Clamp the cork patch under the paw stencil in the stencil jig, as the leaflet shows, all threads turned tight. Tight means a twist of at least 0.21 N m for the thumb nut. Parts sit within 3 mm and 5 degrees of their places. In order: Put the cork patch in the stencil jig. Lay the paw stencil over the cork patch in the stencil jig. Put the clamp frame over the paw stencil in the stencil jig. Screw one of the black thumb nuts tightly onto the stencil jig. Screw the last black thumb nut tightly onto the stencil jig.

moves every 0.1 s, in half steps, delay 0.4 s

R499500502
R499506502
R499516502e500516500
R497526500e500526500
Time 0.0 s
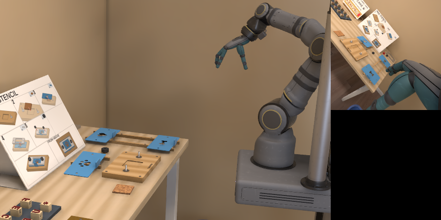C516 R561590711500600500401500516081t513490603i518589604m503590605e623561643

R497524500e499530502
hold
R497504503
hold
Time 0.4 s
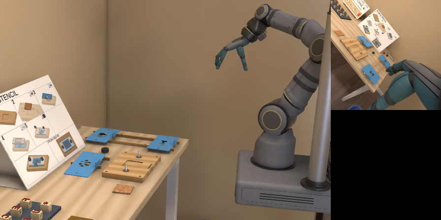C516 R561592711500600500401500516081t513490603i518589604m503590605e623564643

hold
hold
R497502500
R497504500
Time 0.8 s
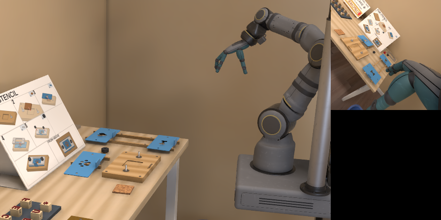C516 R561594711500600500401500516081t513490603i518589604m503590605e623566643

R497508500e500508500
hold
R499504502
hold
hold
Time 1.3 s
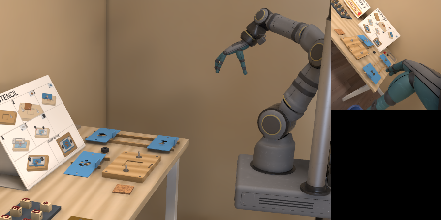C516 R561594711500600500401500516081t513490603i518589604m503590605e623566643

hold
Ri499500500m500489500
Ri497500500m500467492
Ri496500500m501452473
Ri496500500m502460461
Rm502479466
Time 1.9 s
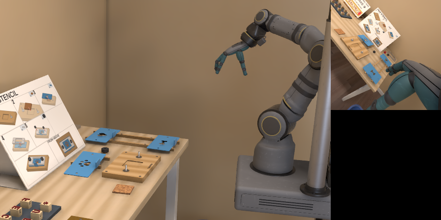C516 R561595711500600500401500516081t513490603i518589604m503588605e623567643

Rm501494481
hold
hold
R472506492t500504501i500495501m500500499
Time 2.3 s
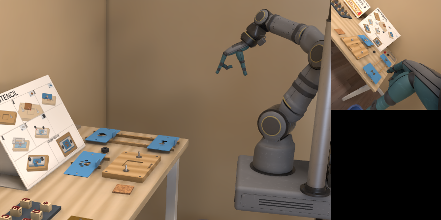C516 R561595711500600500401500516061t513490603i513588604m505538570e623567643

R445514484t500508500i500490497
R409524471t500510498i500489493
R385530461i500498497
R370538451t500506494i500499495
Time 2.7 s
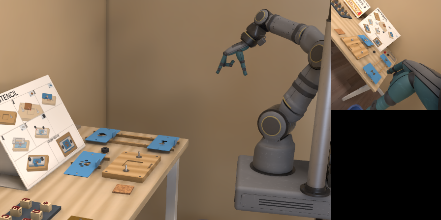C516 R561595711500600500401500516060t513490603i513587604m505537563e623567643

R370542443t500505499i500498500
R376546435t500510501i500488498m500500498
R383550428t500500498i500500498m500499500
R389554420t500504498i500498500m500500499
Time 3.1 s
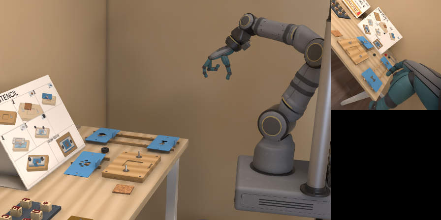C516 R545599706500600500401500516044t513500602i513578601m505537563e620565645

R396556412t501508497i501494500m500500498
R405560405t500498500i500502500m500500501
R413562398499502502500t500494498i500505498m500500501
R420564394i499507499
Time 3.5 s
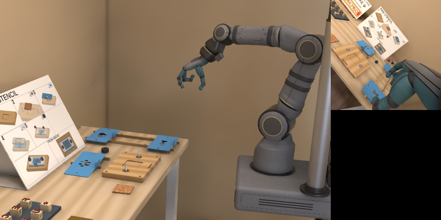C516 R520609692501600500401501516036t513506600i513572599m505536562e611561649

R425564391
R430566389
R430566389
R430566389
